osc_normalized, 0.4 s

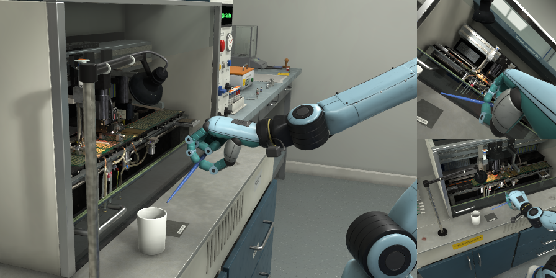R 481 358 1008, 46 40 -79, 55 57 61, 0, tips 21 43 128, 23 64 130, 8 53 78, -12 50 70, -26 49 63. Camera -457 826 1353, 85 -45 -26, -46 -89 3

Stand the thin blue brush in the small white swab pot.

[-0.320, 0.085, 0.254, -0.066, -0.145, -0.121, 1.00, 0.001, 0.013, -0.007, 0.001, -0.010, -0.006, 0.000, 0.006, -0.012, 0.001, 0.009, -0.017, -0.002, 0.000, -0.007]
